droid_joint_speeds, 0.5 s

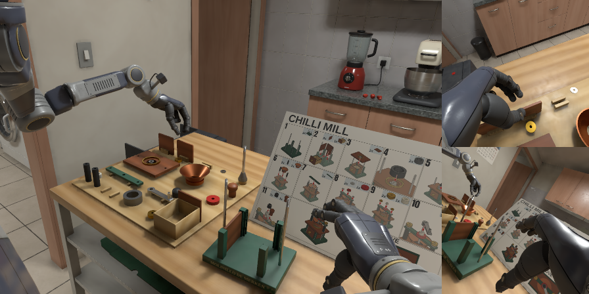R joints 37 51 -50 46 115 -81 -85, 580 -139 1034, 5 65 -75, 26 72 64, 96, tips 15 -12 123, 21 106 124, 4 106 125, -13 107 122, -28 104 102. L joints 87 52 -64 72 65 -58 9, 493 542 1000, 22 -36 -91, -84 -54 0, 18, tips 15 -30 124, 24 -63 126, 7 -64 125, -10 -41 66, -21 -39 60. Torso joints 703. Base. Camera 269 -473 1392, 31 86 -40, 94 -33 3

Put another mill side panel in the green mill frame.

[0.00, 0.00, 0.00, 0.00, 0.00, 0.00, 0.00, 0.00, 0.000, 0.000, 0.000, 0.000, 0.000, 0.000, 0.000, 0.000, 0.000, 0.000, 0.000, 0.000, 0.000, 0.000, 0.000, 0.01, 0.00, -0.01, 0.00, 0.01, 0.03, 0.00, 0.81, 0.000, 0.000, 0.000, 0.000, 0.000, 0.000, 0.000, 0.000, 0.000, 0.000, 0.000, 0.000, 0.000, 0.000, 0.000, 0.000, 0.000, 0.000, 0.000]
